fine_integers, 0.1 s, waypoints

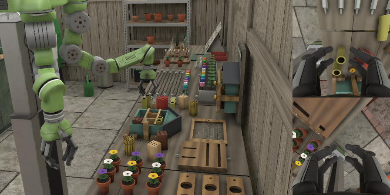R 293 -573 208, 1 1 -100, -71 -70 -1, 20, tips 19 -18 147, 18 18 147, -18 18 146, -18 -18 147. L 400 426 90, 0 -1 -100, 100 -1 0, 42, tips 18 29 147, 18 -29 147, -18 -29 147, -18 29 147. Base. Camera 753 -1432 771, -18 92 -35, 98 18 -3
29256,-57272,20809,-28935,12037,-63,1981,1878,-1808,14678,1842,1773,14650,-1842,1782,14648,-1842,-1790,14660,39956,42618,8983,22282,22085,-155,4160,1833,2860,14656,1842,-2900,14658,-1842,-2898,14651,-1842,2878,14690,0,0,0

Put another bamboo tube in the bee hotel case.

29260,-57231,20827,-28931,12036,-59,2009,1877,-1829,14685,1842,1804,14660,-1842,1812,14658,-1842,-1841,14659,39962,42549,8242,22218,22219,-8,4156,1833,2869,14654,1842,-2935,14651,-1842,-2851,14644,-1842,2889,14684,15,2,-1
